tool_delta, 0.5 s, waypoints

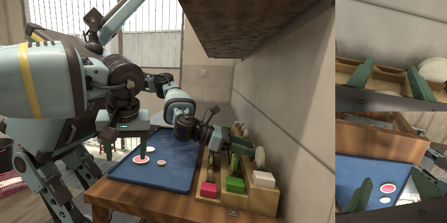R -98 201 411, -5 94 34, -99 0 -16, 70. L 257 211 496, 94 21 -26, -27 1 -96, 62. Base. Camera 310, 1 21 98, 100 -3 0

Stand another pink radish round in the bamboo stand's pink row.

R500500500 L504500460504490491500 B500500500
